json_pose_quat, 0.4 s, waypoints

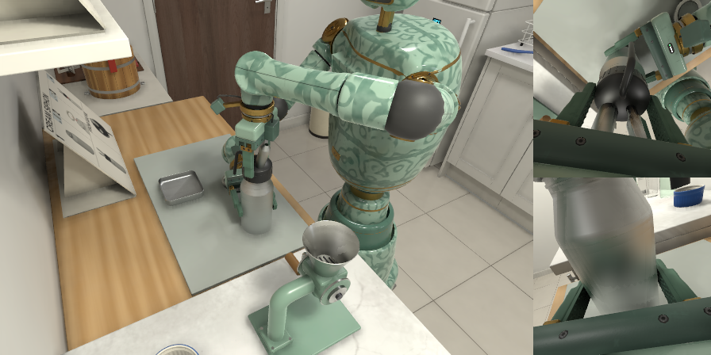R 473 225 75, -5 98 -18, 100 5 0, 78. L 473 221 212, 0 1 -100, -64 -77 -1, 68. Base. Camera 632 846 694, -22 -74 -63, -97 26 3
{"right": {"position": [0.473, 0.225, 0.075], "rotation": [0.466, -0.530, -0.555, -0.441], "gripper": 0.078}, "left": {"position": [0.473, 0.221, 0.212], "rotation": [0.005, -0.940, 0.341, 0.004], "gripper": 0.068}, "base": [0.000, 0.000, 0.000]}

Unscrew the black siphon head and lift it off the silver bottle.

{"right": {"position": [0.473, 0.225, 0.074], "rotation": [0.466, -0.530, -0.554, -0.441], "gripper": 0.068}, "left": {"position": [0.473, 0.220, 0.212], "rotation": [0.003, -0.943, 0.332, 0.002], "gripper": 0.108}}
